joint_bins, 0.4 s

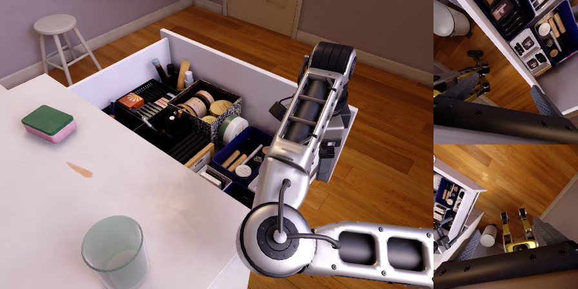R joints 141 -9 -106 38 -39 115 -128, 401 40 495, 0 0 -100, 0 -100 0, 110. L joints 104 84 -81 115 107 -106 -63, 337 358 256, 2 -12 -99, 99 -14 3, 110. Torso joints 325. Camera -88 603 729, 70 -7 -71, -10 -100 0

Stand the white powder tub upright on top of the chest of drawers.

128 128 128 127 128 128 128 255 176 114 74 136 119 130 98 255 128
